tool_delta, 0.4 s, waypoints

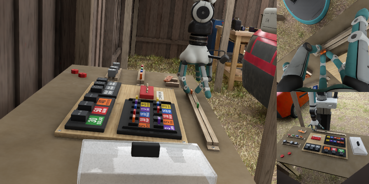R 203 262 1061, 0 100 0, -100 0 3, 21, tips 0 -18 147, 109 -35 133, 11 15 147, -11 15 146, -111 -36 131. Base. Camera 1153, 2 26 96, 100 -8 0

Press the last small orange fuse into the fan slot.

R500500500500500500489t500506500i504499496m496494500r502496500l499499499 B500500500
